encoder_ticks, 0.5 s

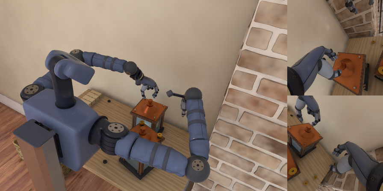R joints 79 85 -58 115 91 -70 12, 477 -366 1204, 5 2 -100, 94 33 6, 38, tips 15 21 124, 24 73 126, 6 74 126, -10 40 66, -21 39 59. L joints 100 10 -91 90 74 -58 42, 540 -132 1156, 4 -4 -100, -70 71 -6, 41, tips 15 -19 124, 24 -74 125, 6 -74 125, -10 -40 66, -22 -39 59. Torso joints 781. Base. Camera -450 -606 1994, 71 36 -61, 51 -86 7
2952,3018,1392,3359,3084,1246,2182,38,15,21,124,24,73,126,6,74,126,-10,40,66,-21,39,59,3182,2163,1015,3069,2890,1382,2521,41,15,-19,124,24,-74,125,6,-74,125,-10,-40,66,-22,-39,59,781,0,0,2048

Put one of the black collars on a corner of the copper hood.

2952,3018,1392,3358,3085,1245,2181,38,15,21,124,24,73,126,6,74,126,-10,41,65,-21,39,58,3221,2241,1027,3281,2864,1328,2660,41,15,-19,124,24,-74,125,6,-74,125,-10,-40,66,-21,-39,59,780,0,0,2048
